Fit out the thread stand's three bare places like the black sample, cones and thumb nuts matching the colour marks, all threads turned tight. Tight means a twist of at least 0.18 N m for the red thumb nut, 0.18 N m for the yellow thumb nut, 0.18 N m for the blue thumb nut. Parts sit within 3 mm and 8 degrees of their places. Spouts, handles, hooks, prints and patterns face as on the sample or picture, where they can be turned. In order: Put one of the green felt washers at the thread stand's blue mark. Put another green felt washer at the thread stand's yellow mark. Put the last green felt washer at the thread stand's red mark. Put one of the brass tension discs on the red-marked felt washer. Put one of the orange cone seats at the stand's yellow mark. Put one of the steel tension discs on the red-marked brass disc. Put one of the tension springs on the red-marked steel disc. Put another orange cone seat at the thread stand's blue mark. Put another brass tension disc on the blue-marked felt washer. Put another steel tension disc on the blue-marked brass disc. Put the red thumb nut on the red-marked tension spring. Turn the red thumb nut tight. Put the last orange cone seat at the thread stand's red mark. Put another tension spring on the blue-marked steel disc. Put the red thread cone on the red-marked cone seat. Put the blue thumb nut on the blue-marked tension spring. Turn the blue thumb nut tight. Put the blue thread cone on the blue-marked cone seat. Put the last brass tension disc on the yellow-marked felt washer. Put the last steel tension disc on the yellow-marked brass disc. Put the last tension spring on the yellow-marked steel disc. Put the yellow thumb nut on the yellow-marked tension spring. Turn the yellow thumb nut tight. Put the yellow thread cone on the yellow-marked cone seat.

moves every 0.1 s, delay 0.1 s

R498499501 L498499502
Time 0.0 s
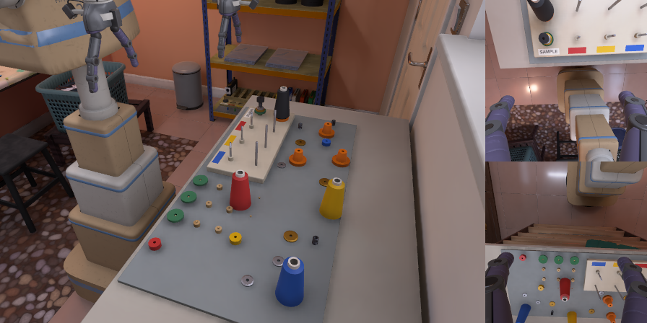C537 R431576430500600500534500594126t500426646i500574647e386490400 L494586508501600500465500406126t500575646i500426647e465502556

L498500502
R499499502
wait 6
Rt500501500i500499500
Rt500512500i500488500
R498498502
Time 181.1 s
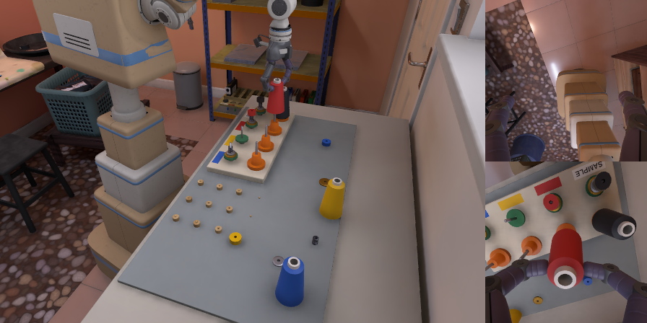C537 R528612485500600500568500573035t500474630i500525630e491510457 L433607648500600500581500442126t500575646i500426647e380524633

R498515499
R498519499
R499520500
R499519500
R498518499
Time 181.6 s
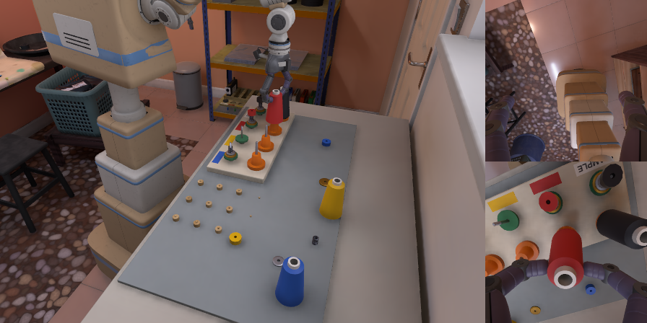C537 R528623485500600500568500573035t500474630i500525630e497516456 L433607648500600500581500442126t500575646i500426647e380524633

R498512499
R498506500
R498502500
hold
hold
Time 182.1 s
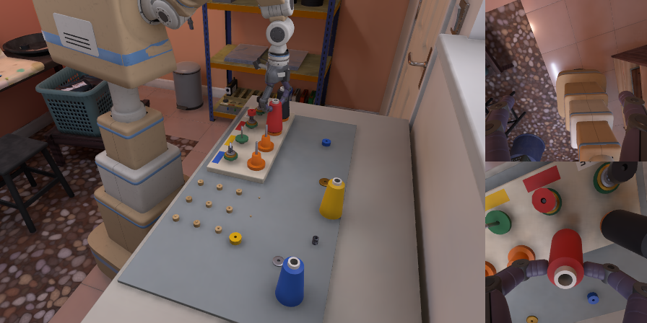C537 R528628485500600500568500573035t500474630i500525630e500519456 L433607648500600500581500442126t500575646i500426647e380524633

R499498499t500503498i500496499
Rt500499500i500499500
R498497500t500498500i500502500
R498495500t500496501i500504500
R500488499500499500500t500494501i500507500
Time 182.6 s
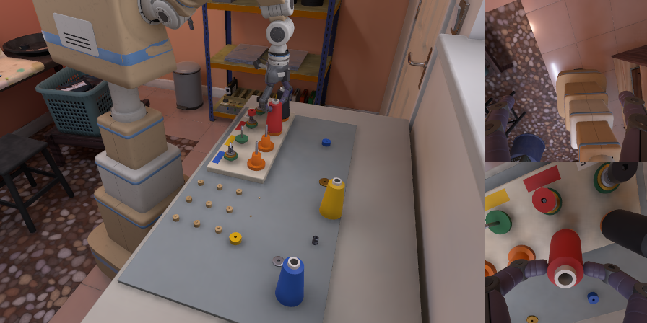C537 R528628485500600500568500573038t500472630i500526631e500519456 L433607648500600500581500442126t500575646i500426647e380524633

R503483498500496500500
R511485496500486500500t500497500
R521491494500476500500
R527501492499469500500
R529509491499467500500
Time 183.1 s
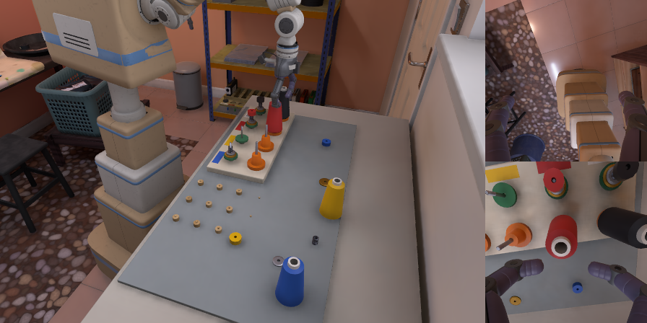C537 R537623482499600500541500591049t500467631i500533631e500517459 L433607648500600500581500442126t500575646i500426647e380524633

R530513490500466499500
R529516490500466499500
R529518490500465499500
R530520490500465499500e522520516
R530522490500466499500
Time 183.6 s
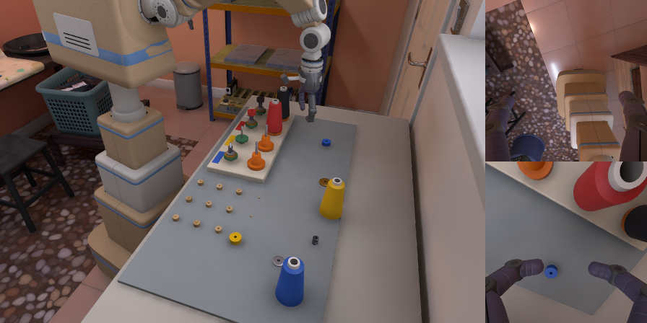C537 R552632478499600500484500599049t500467631i500533631e509524463 L433607648500600500581500442126t500575646i500426647e380524633

R528523491500467499500
R527525492500469499500
R523524493500474499500
R515519494500481499500
R507512497500489498500
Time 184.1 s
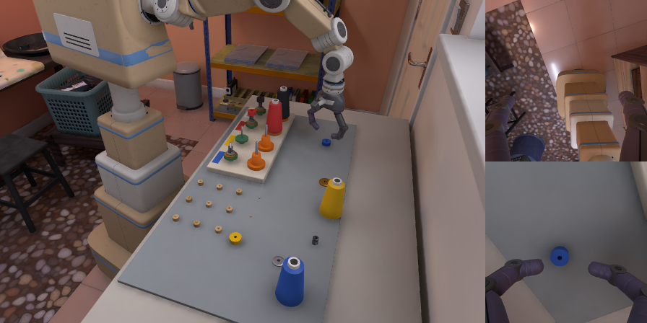C537 R567645473499600500434499575049t500467631i500533631e520539472 L433607648500600500581500442126t500575646i500426647e380524633

R502506499
R499501499500499499500
hold
hold
hold
hold
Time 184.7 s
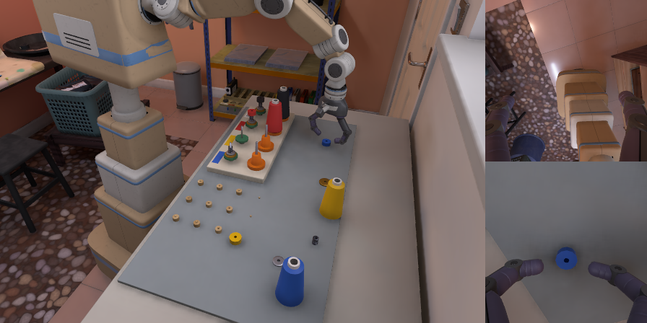C537 R569648472500600500429500571049t500467631i500533631e521543473 L433607648500600500581500442126t500575646i500426647e380524633

R497497500
R497496501
hold
hold
hold
R497506498t500505499i500494500
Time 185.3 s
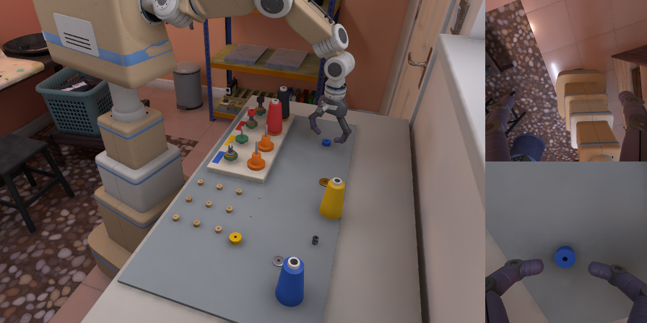C537 R569648473500600500429500571049t500467631i500533631e521542473 L433607648500600500581500442126t500575646i500426647e380524633

R497513498
R498513499i500495500
R498509499t500503500i500499500
R497504499t500501500i500499500
hold
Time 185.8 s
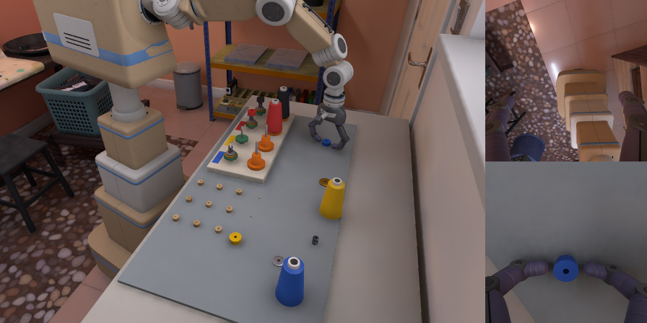C537 R569654472500600500429500571039t500472630i500527631e522547473 L433607648500600500581500442126t500575646i500426647e380524633

hold
Rt500505500i500495500
hold
Ri500495500
Rt500502500i500495500
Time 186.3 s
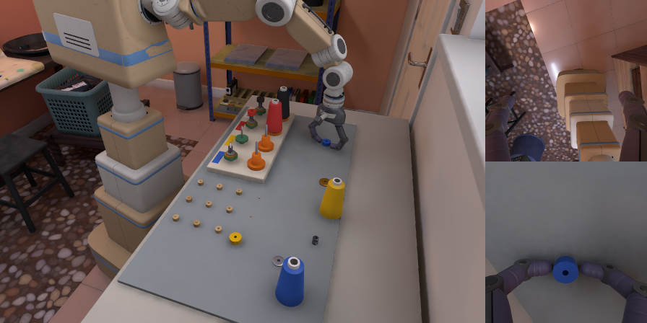C537 R569655472500600500429500571029t500477630i500523631e522547473 L433607648500600500581500442126t500575646i500426647e380524633

Rt500502500i500495500
Rt500502500i500495500
Rt500503500i500495500
Rt500500499i500499499
Rt500502498i500496497
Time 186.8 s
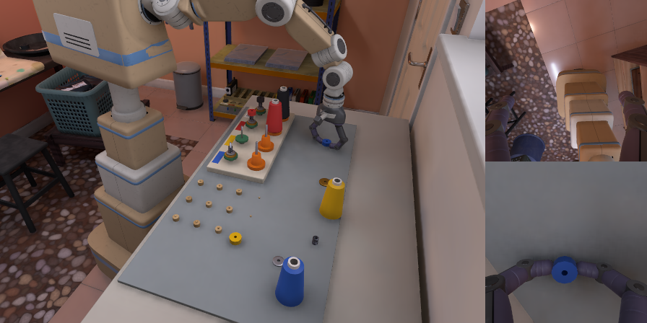C537 R569654472500600500429500571023t500478631i500518631e522547473 L433607648500600500581500442126t500575646i500426647e380524633

Rt500504497i500493496
R498497500
R498494500t500505498i500492497
R497489499
R494485497500497500500
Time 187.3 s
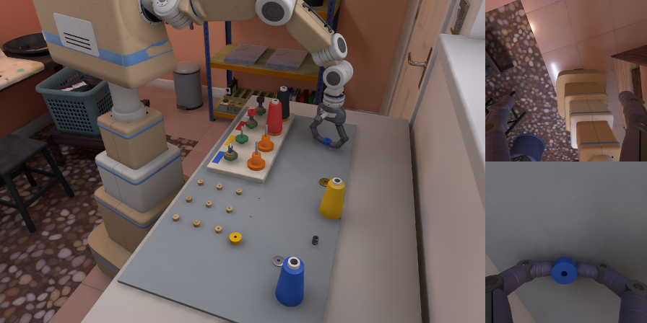C537 R569653472500600500429500571021t500479629i500517630e522547473 L433607648500600500581500442126t500575646i500426647e380524633

R491481494500494500500
R482478487500486500500
R472476480500478500500
R464476476500473500500e484462495
R460477475500471501500e484464499
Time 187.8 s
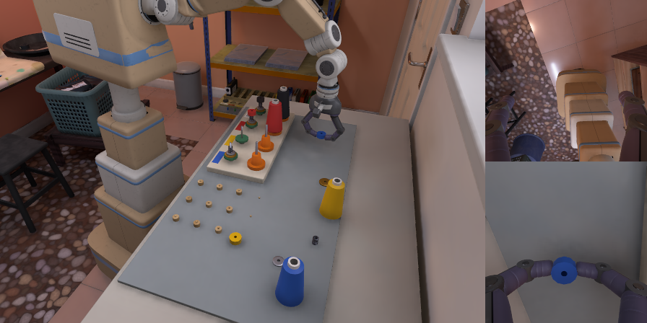C537 R560643466501600500413501550021t500479629i500517630e517535468 L433607648500600500581500442126t500575646i500426647e380524633

R458477476500469501500
R458479478500469500500
R457481480500468501500
R455481481500467501500
R454482484500467500500
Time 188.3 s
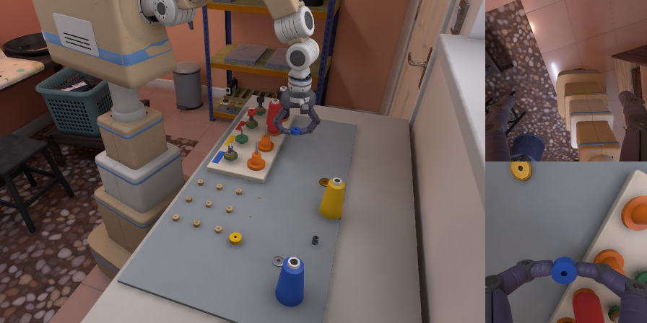C537 R535631453500600500401500486021t500479629i500517630e505513469 L433607648500600500581500442126t500575646i500426647e380524633

R453484486500466500500
R452486488500466501500
R452489491500466501500
R451493493500466501500
R450497495500466501500
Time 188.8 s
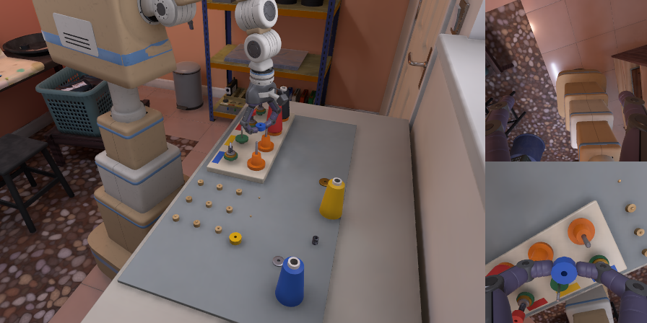C537 R512625448501600500424500435021t500479629i500517630e497505470 L433607648500600500581500442126t500575646i500426647e380524633

R456505497500471500500
R465513499500477500500
R478516500500485501500
R490514499500493501500
R496507499
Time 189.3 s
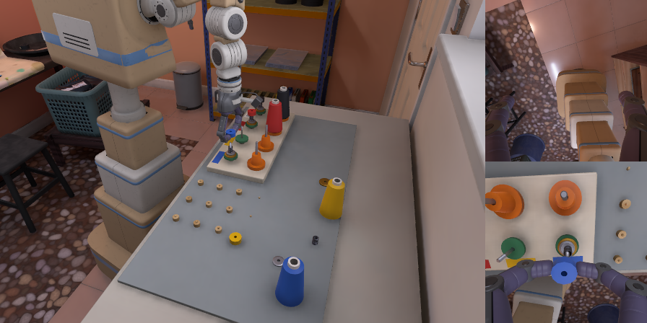C537 R494631447500600500458500409021t500479629i500517630e495506465 L433607648500600500581500442126t500575646i500426647e380524633

R498501500
hold
hold
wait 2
R499499499
R500500499
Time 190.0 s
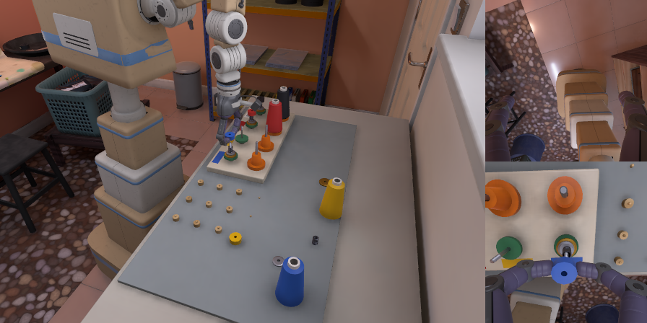C537 R493632447500600500459500409021t500479629i500517630e496508463 L433607648500600500581500442126t500575646i500426647e380524633

hold
hold
hold
R498500499
R498502498
R499504498
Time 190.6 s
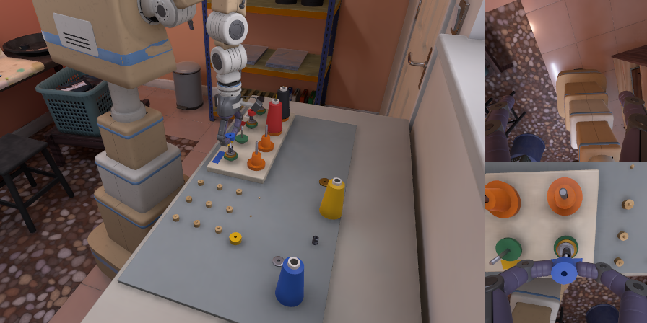C537 R494633447500600500459500409021t500479629i500517630e496509463 L433607648500600500581500442126t500575646i500426647e380524633

R499504499
R498504500
R498503500
R499503499
R499502499
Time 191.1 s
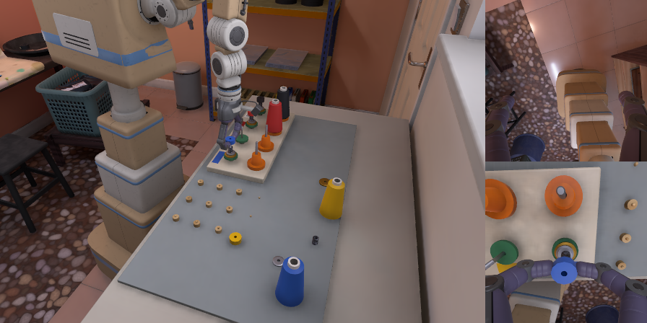C537 R494636447500600500459500409021t500479629i500517630e497511461 L433607648500600500581500442126t500575646i500426647e380524633

hold
R498499500
hold
hold
R498499500500522500500t500508497i500488494
R498499500500543500500t500511495i500483491
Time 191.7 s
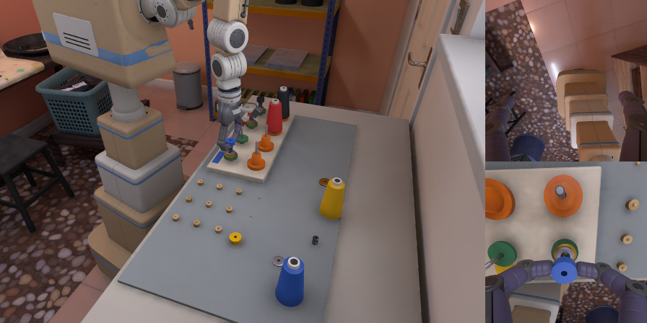C537 R494637447500600500459500409021t500479629i500517630e498512461 L433607648500600500581500442126t500575646i500426647e380524633

R498499500500549500500t500511495
R497499500500551500500t500512495i500482491
R497498500500552500500
R498498500500551500500
R498499500500551500500
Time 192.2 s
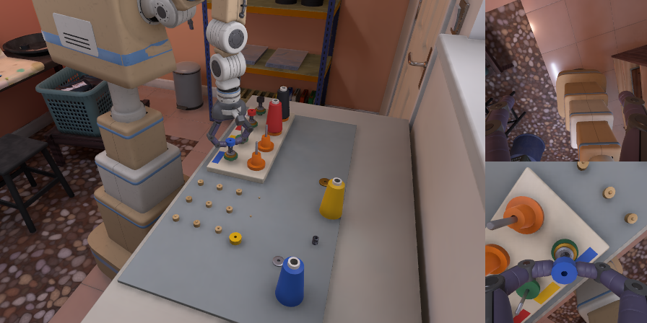C537 R493637447500600500403500475020t500480630i500516630e496512459 L433607648500600500581500442126t500575646i500426647e380524633

R498499501500552500500
R498499501500552500500
R498499501500551500500
R498499501500550500500
R499499501500551500500
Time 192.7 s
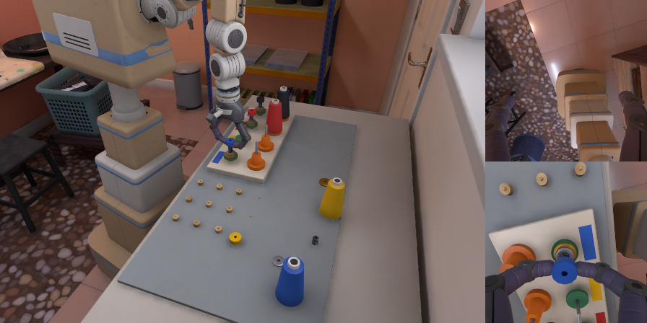C537 R493637447500600500432500573020t500480630i500516630e495511458 L433607648500600500581500442126t500575646i500426647e380524633

R499499501500551500500
R499499501500551500500
R499499501500552500500
R499499500500551500500
R499499500500551500500
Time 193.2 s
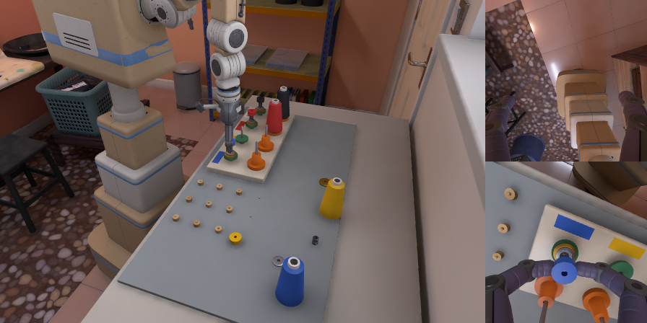C537 R493637448500600500511500599020t500480630i500516630e494511458 L433607648500600500581500442126t500575646i500426647e380524633

R500499500500550500500
R500499500500552500500
R500499500500552499500
R500499499500551499500
R499499499500551500500
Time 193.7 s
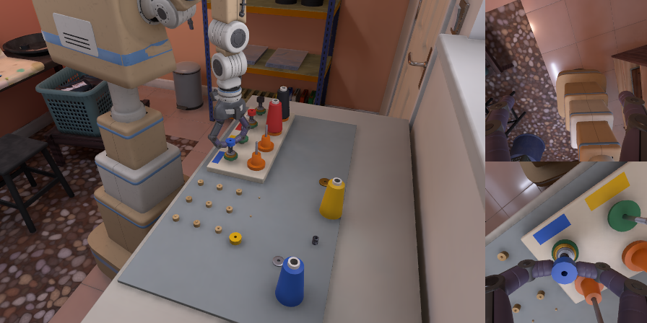C537 R494637448500600500588500547020t500480630i500516630e493511457 L433607648500600500581500442126t500575646i500426647e380524633

R499499499500551500500
R499499499500551500500
R499499499500551500500
R499499499500547500500
R499499499500530500500
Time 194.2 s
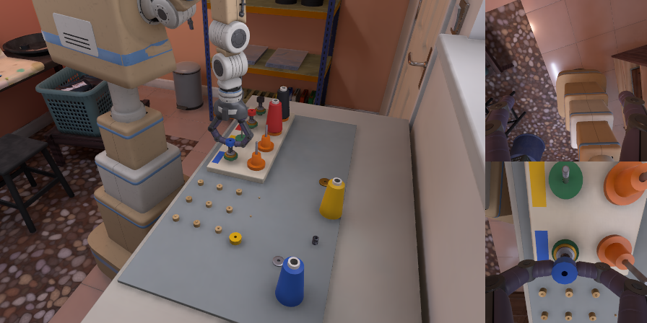C537 R494637447499600500589501454020t500480630i500516630e492511456 L433607648500600500581500442126t500575646i500426647e380524633

hold
hold
hold
R499499500500498499500t500506498i500490496
R499499500500495499500t500501500i500499500
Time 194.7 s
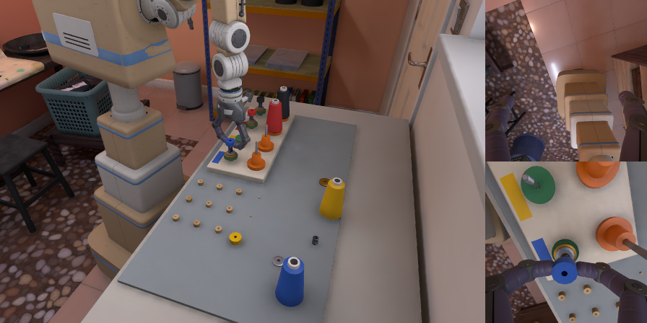C537 R494637447499600500574501433020t500480630i500516630e491511456 L433607648500600500581500442126t500575646i500426647e380524633

R499499500500491500500t500498500i500502500
R499499500500486500500t500496500i500504500
R499499500500470500500t500493500i500508500
R498499500500454500500t500494500i500508500
R498499501500448500500t500497500i500505500
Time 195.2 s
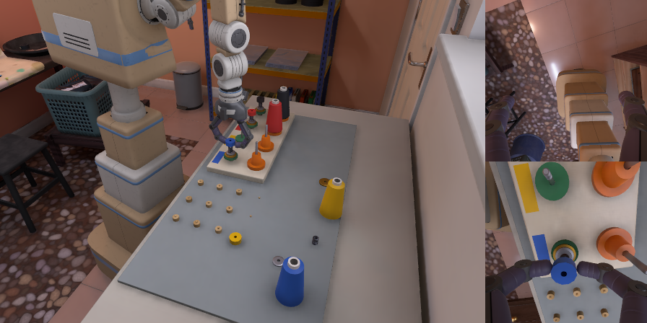C537 R494637447500600500590500456029t500475630i500521631e492511456 L433607648500600500581500442126t500575646i500426647e380524633

R497499501500446500500t500501500
R497498500500447500500
R498498500500447500500
R498499500500445500500
R497499500500445500500
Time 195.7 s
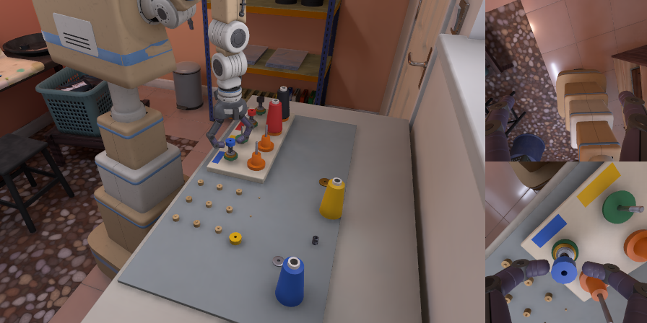C537 R494637448500600500585500552035t500474630i500526631e493511457 L433607648500600500581500442126t500575646i500426647e380524633

R497499500500446500500
R497499500501446500500
R497498499501446500500
R498498498500446500500
R498499499500445499500
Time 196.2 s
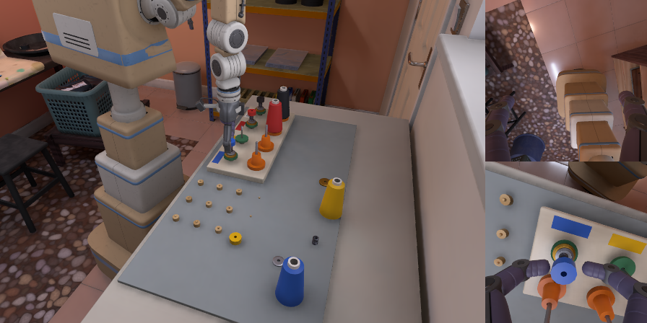C537 R493637448500600500500500600035t500474630i500526631e494511458 L433607648500600500581500442126t500575646i500426647e380524633

R498499499500446499500
R498499498500446500500
R499498498500447500500
R499498499500446500500
R499499499500446499500
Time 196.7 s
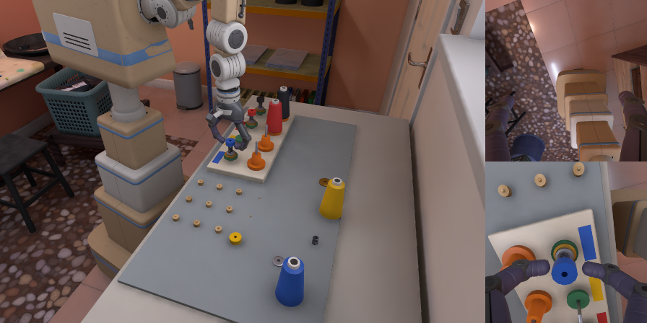C537 R493637447500600500414500551035t500474630i500526631e495512459 L433607648500600500581500442126t500575646i500426647e380524633

R499499499500447499500
R499499499500447500500
R500499499500446500500
R500499499500445500500
R499498499500447500500
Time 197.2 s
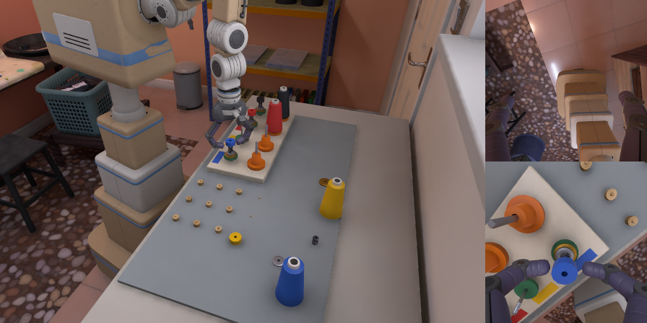C537 R494637447500600500412500453035t500474630i500526631e497512460 L433607648500600500581500442126t500575646i500426647e380524633

R499498500500446500500
R500499500500446499500
R500499500500445499500
R499498500500446500500
R499498501500450500500
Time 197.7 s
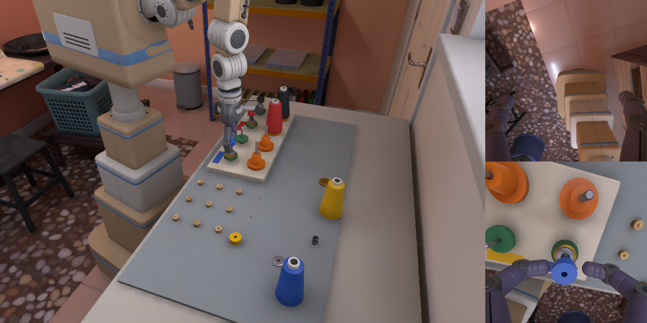C537 R494637447500600500505500400035t500474630i500526631e499513462 L433607648500600500581500442126t500575646i500426647e380524633

R499499501501469500500
hold
R499499499500499500500
hold
Rt500505500i500495500
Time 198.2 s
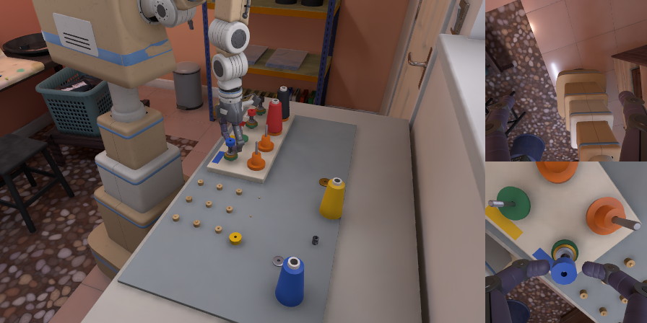C537 R494637447500600500541500409035t500474630i500526631e500513462 L433607648500600500581500442126t500575646i500426647e380524633

hold
R498498500500501500500t500505500i500495500
R498498499500502500500t500498500i500495500
R499499499500503500500i500495500
R499499499500504500500i500495500
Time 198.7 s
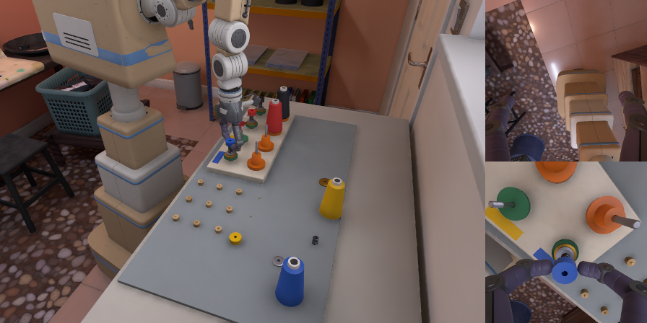C537 R494637447499600500539500408026t500476631i500520631e499513462 L433607648500600500581500442126t500575646i500426647e380524633

R498499500500509500500t500501500i500499500
R498499500500527499500t500505498i500494497
R497499500500545499500t500508497i500490495
R497498500500552500500t500508496i500488493
R497498499500554500500t500507496i500488493
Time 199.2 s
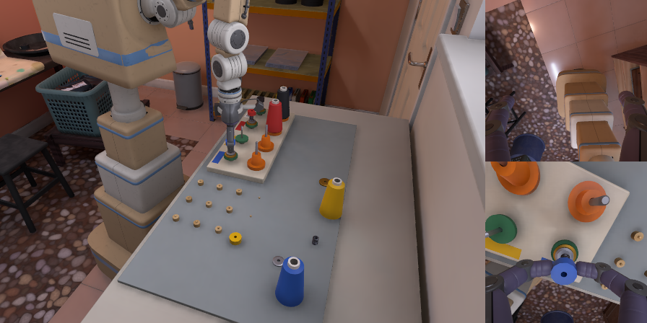C537 R494637447500600500489500401021t500479629i500517630e499513461 L433607648500600500581500442126t500575646i500426647e380524633

R497498500500554500500t500508496i500486492
R497498500500555500500t500509496i500485492
R498498500500555500500i500484491
R498498500500554500500t500512495i500482491
R498498501500554500500
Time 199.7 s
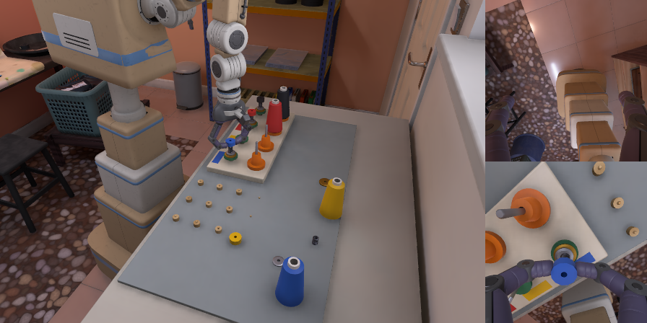C537 R493637447500600500409500458020t500479629i500516630e497512460 L433607648500600500581500442126t500575646i500426647e380524633

R498498501500554500500
R498498501500556500500
R498498501500554500500
R499498501500554500500
R499498501500555500500
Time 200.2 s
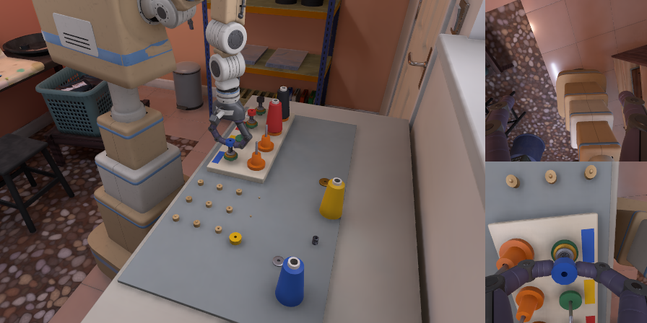C537 R493637447500600500418500557020t500480630i500516630e495512459 L433607648500600500581500442126t500575646i500426647e380524633

R499498501500554500500
R499498501500555500500
R500498501500554500500
R500499500500555500500
R500499500500555500500
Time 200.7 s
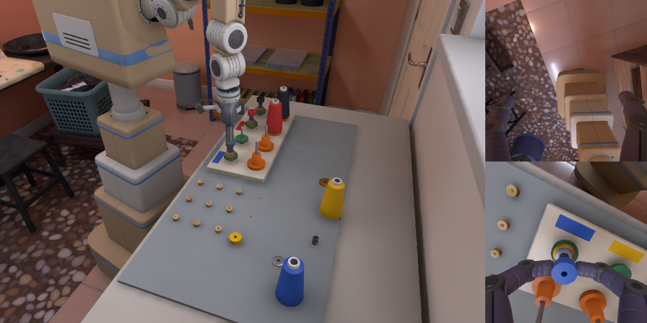C537 R493637448500600500507500600020t500480630i500516630e494511458 L433607648500600500581500442126t500575646i500426647e380524633

R500498500500554500500
R500498500500555500500
R500499499500554500500
R500498499500555500500
R500498499500554500500
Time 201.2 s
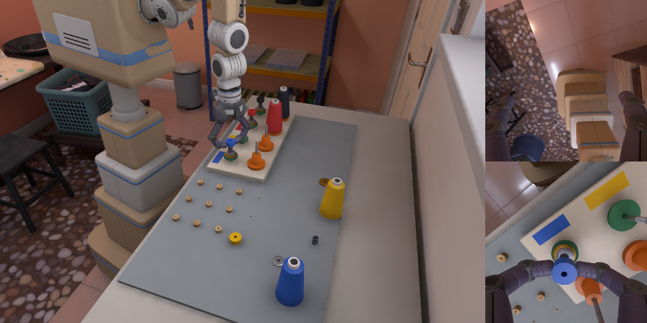C537 R494637448500600500589500545020t500480630i500516630e493511457 L433607648500600500581500442126t500575646i500426647e380524633

R500499499500554500500
R499498498500554500500
R499498498500554500500
R499499498500551500500
R499498499500531500500
